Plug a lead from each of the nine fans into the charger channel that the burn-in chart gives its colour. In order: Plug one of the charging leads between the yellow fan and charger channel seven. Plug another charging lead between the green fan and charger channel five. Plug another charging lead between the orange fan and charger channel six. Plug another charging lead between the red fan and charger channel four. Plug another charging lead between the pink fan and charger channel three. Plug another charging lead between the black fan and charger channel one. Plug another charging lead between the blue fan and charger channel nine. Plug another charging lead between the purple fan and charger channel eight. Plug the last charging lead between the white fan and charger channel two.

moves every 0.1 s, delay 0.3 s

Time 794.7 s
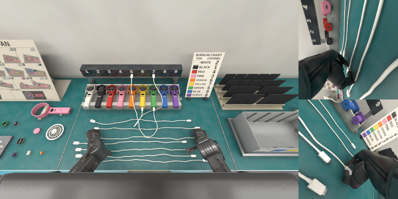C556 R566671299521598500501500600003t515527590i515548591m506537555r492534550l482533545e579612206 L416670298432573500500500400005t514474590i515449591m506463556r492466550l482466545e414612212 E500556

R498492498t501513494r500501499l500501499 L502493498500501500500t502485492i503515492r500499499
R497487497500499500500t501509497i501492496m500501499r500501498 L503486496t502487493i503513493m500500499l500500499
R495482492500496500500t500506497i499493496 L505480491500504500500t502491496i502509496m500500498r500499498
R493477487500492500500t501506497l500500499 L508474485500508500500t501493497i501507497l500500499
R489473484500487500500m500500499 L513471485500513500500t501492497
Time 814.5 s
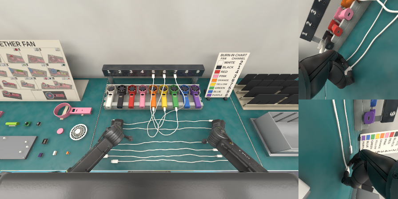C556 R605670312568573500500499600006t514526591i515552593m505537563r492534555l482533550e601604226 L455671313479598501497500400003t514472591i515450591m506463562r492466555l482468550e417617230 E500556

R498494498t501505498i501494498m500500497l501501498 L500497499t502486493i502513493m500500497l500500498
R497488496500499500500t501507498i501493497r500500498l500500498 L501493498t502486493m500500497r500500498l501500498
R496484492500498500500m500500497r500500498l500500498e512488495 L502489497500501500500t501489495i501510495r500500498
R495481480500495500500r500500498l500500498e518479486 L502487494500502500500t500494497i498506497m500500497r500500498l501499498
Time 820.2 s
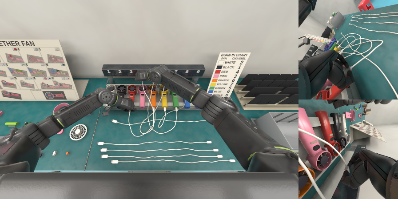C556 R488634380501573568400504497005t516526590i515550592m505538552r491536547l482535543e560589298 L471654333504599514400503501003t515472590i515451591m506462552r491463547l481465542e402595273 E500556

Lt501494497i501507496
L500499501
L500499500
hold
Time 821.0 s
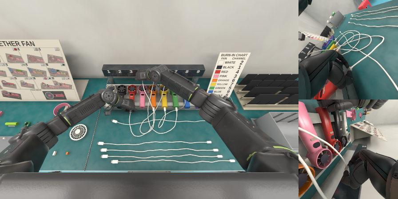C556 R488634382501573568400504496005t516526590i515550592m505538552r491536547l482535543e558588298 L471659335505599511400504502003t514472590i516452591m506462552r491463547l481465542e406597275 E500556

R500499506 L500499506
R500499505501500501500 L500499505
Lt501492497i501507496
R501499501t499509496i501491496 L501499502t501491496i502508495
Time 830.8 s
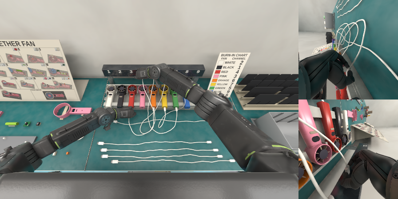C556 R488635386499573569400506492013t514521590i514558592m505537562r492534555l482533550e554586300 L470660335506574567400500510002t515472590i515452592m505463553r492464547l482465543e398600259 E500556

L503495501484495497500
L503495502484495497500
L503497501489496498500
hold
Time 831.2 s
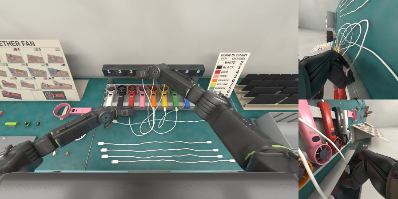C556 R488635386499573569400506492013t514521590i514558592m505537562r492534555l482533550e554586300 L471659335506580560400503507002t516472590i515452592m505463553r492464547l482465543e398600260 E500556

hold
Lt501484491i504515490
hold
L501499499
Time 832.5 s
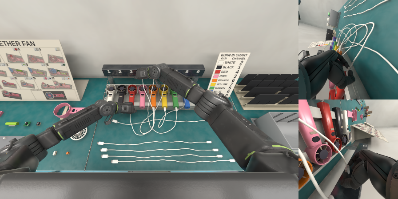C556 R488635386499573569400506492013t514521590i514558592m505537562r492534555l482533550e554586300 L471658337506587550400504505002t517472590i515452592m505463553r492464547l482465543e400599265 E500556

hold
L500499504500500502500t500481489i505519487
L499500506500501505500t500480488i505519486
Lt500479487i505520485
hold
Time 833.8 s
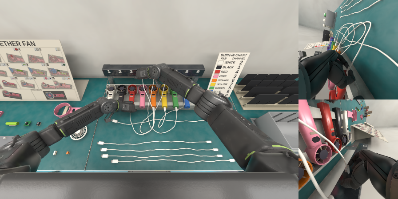C556 R488635386499573569400506492013t514521590i514558592m505537562r492534555l482533550e554586301 L471659340503587550400498509002t518472590i515452592m505463553r492464547l482465543e401599268 E500556

L500499507501503504500
L500499508
hold
L500500507500500501500
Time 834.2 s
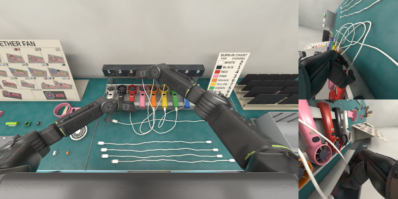C556 R488635386499573569400506492013t514521590i514558592m505537562r492534555l482533550e554586301 L471659340503587550401498510002t518472590i515452592m505463553r492464547l482465543e401598269 E500556

hold
hold
L500499504
L500499503t499489494i502511494
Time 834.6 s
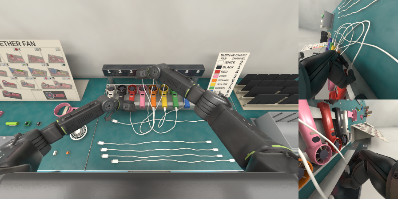C556 R488635386499573569400506492013t514521590i514558592m505537562r492534555l482533550e554586301 L471659340502587550401495512002t519472590i515452592m505463553r492464547l482465543e402598270 E500556

L500499501t500501500i500501500
Li500499500
L500500498t499502500i498498500
Lt499502500i499498500
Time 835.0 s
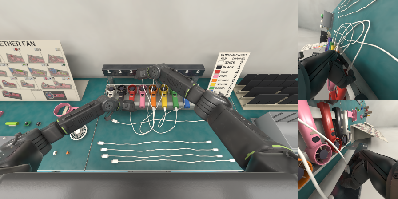C556 R488635386499573569400506492013t514521590i514558592m505537562r492534555l482533550e554586301 L471659341501587550401494512002t519472590i516452592m505463553r492464547l482465543e402598270 E500556

L501499497t500503500i499497500
Lt498504500i499495499m500501503r500500502l500500501
Lt497502500m500500505r500501503l501502503
Lm500500505r500502506l501502505
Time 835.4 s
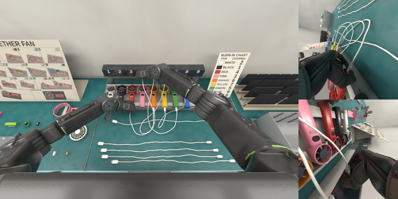C556 R488635386499573568400506492013t514521590i514558592m505537562r492534555l482533550e554586300 L471659340501587550401494512005t519474590i516450592m505463553r492464547l482465543e402598269 E500556

Lt498500500i500499500m500500505r500501503l500501502
R501497497t500502500i500498499 L500498499t498503500i499496500m500500504l500500501
R501494495t500505499i501495498m500500499r500500499l500500499 L500496498m500500503r500500502l500500501
R502490491t500502499i500498499m500499500r499500500l500499500 L500492496m500500502r500500502l500500503
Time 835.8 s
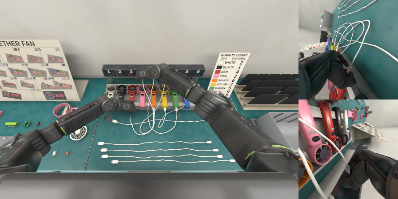C556 R488635386499573569400506492013t514521590i514558592m505537562r492534555l482533550e554586300 L471658340501587550401494512010t516477590i515445591m505463557r492465550l482467546e402598269 E500556

R503485486500501500500t500499501i500501501m500500501 L501487494i500499500l501501502
R509484480499504501500t500498501m500500501r500500501l500500501 L501483492501499500500r500500502l500500501
R519488473498509502500i500501501 L500482490501497500500l500500501
R530494467496514504500 L497483488501493500500
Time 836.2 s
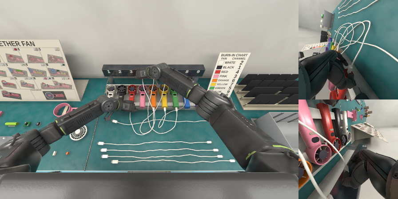C556 R488634385499573569400506492009t514524590i515555590m505537562r492534555l482533549e556586300 L471658339501587550401494512014t514479590i514442591m505463561r492466553l482467548e401598268 E500556

R538498463496518505500 L495485486502489501500
R543501460495520506500 L494488484502486501500
R546503459495521507500 L493490483503484501500
R546503459495522507500 L492491482503482501500
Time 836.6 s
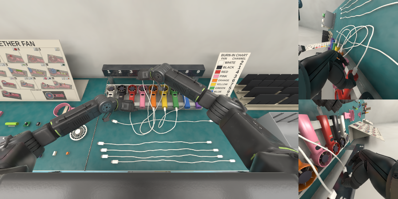C556 R494629376504574567400504501011t514523591i515556592m505537563r492533556l482533550e568590296 L471652336499586551401494508015t514480590i514441591m505463562r492466555l482467550e398596266 E500556

R546504460495522506500 L492491482504482501500
R546504460494522506500 L491492483504482501500
R547505460494522506500 L489495486504482501500
R547505460494522505500 L487499489503482502500
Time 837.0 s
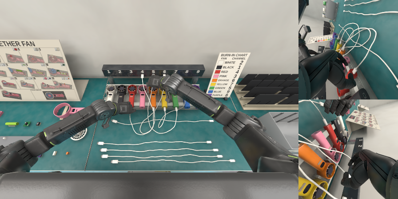C556 R509630362513579560404496526011t514523591i515556592m505537563r492534556l482533550e582598283 L467648331489585552401493490015t514480590i514441591m505463562r492466555l482467550e395598258 E500556

R546505460495522505500 L485503492503481502500
R547508464495522505500 L484506494503481502500
R549512469495522506500 L483509496504482501500
R551517475494522505500 L482510496504482502500
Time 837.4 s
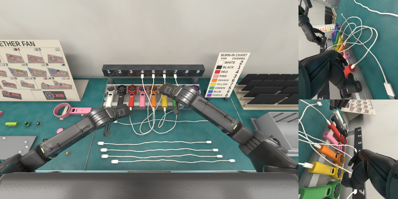C556 R526632348522584550414492551011t514523591i515556592m505537563r492534556l482533550e593602267 L463646326476582552406493468015t514480590i514441591m505463562r492466555l482467550e395602249 E500556

R552520480494521505500 L482510497504482502500
R552522483494521505500 L482510497503482502500
R553523483495521505500 L482511497503482501500
R553523483495521505500 L484512497503482501500
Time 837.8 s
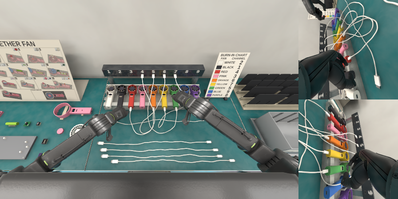C556 R543636336527589538431490572011t514523591i515556592m505537563r492534556l482533550e602602253 L456648325464580548415494447015t514480590i514441591m505463562r492466555l482467550e399606241 E500556

R552522483495521505500 L486513497504482502500
R552523484495521506500e512487479 L489514498503482502500
R551523485495521506500 L492515499503482502500
R549523487495520505500 L495516499503483502500
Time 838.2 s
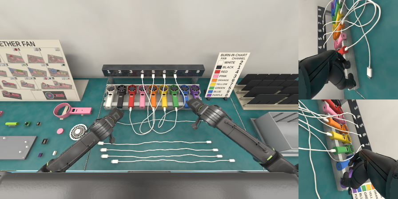C556 R561644330528593525453491588011t514523591i515556592m505537563r492534556l482533550e608598242 L449652324453578541429495429015t514480590i514441591m505463562r492466555l482467550e404610235 E500556

R545524490495519504500 L496516499503483502500
R540525494496517504500 L496516499503483501500
R535526497496516504500 L497515499503484501500
R529523499497513503500 L497513499503487501500
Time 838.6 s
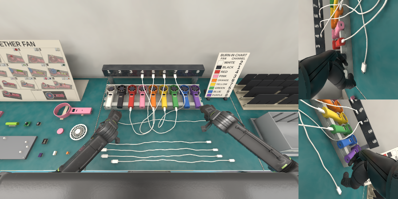C556 R577651325526596514474494596011t514523591i515556592m505537563r492534556l482533550e612594235 L446657324444576534445497417015t514480590i514441591m505463562r492466555l482467550e413615231 E500556

R522517499498510502500 L498509499502490501500
R513510499499506501500 L498505500
R505505499 L499502500501497500500
R501501499
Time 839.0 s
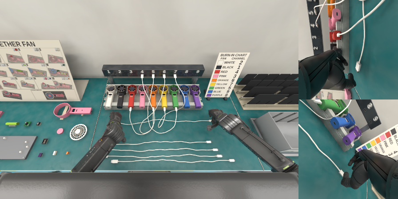C556 R593661323522598502496499600011t514523591i515556592m505537563r492534556l482533550e611595233 L444663323437574524464499407015t514480590i514441591m505463562r492466555l482467550e422619229 E500556

hold
hold
hold
hold
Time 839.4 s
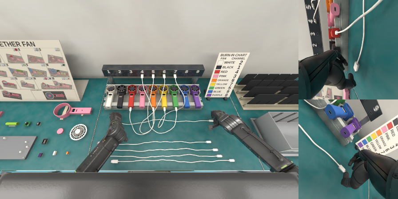C556 R596664323521598500502500600011t514523591i515556592m505537563r492534556l482533550e610596233 L444664323435573521469501405015t514480590i514441591m505463562r492466555l482467550e425620229 E500556

R498499500
L498500499
hold
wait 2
R497503501500501500500 L503503501
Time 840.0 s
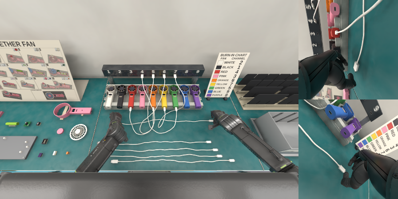C556 R596664323521598500502500600011t514523591i515556592m505537563r492534556l482533550e610596233 L443664323435573521469501405015t514480590i514441591m505463562r492466555l482467550e425620229 E500556

R495508503 L506508502
R495513504 L506513502
R496515503 L504515501
R498513501 L501513500
R498509499 L500509499
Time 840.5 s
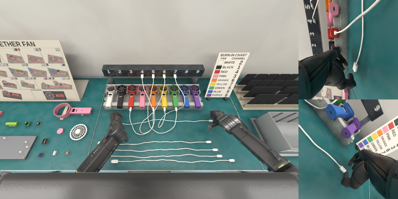C556 R595666324521598500502500600011t514523591i515556592m505537563r492534556l482533550e609597234 L444665324435573521470501405015t514480590i514441591m505463562r492466555l482467550e426620230 E500556

L500505499
hold
hold
hold
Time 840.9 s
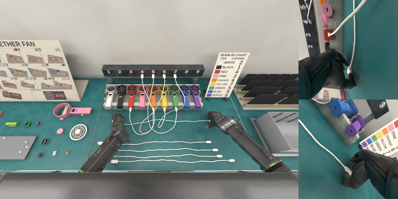C556 R594670325521598499503500600011t514523591i515556592m505537563r492534556l482533550e606600235 L445670324435573521470500405015t514480590i514441591m505463562r492466555l482467550e428621230 E500556

Rt500503500i500497500 Lt501498501i500502501
Rt500505500i500495500 Lt501495500i500504500
Li501505500
Ri500495500 Li501505500
Ri500495500 Li501505500
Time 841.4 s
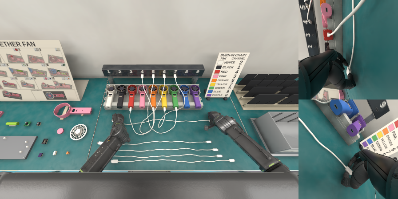C556 R594671325521598500503500600009t514524591i515555592m505536563r492534556l482533550e606601235 L446670324435573521469501405014t513479590i514442591m505463562r492466555l482467550e428621231 E500556

Rt500501500i500495500 Li501505500
Rt500497500i500499500 Lt501499500i501505500
Rt501501498i501498498m500500499r500500499l500500499 Lt501498500i501505500
Rt501503498i501497498m500500497r500500497l501500498 Lt501497500i501505500
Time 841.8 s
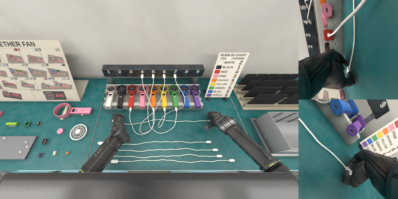C556 R594671325521598500503500600003t514527591i515550592m505536563r492534556l482533550e606601235 L446670325435573522469501405008t514475590i514445592m505463562r492466555l482467550e428621231 E500556

Lt500501500i500501500
Rt500503499i500496499m500500497l501500498 L498502498t500499499i500503498l500500499
Rm500500497r500500498l500500498 Lt501498499i501504498m500500497r500500497l501500498
Rt500502500i500498500r500500498l500500498
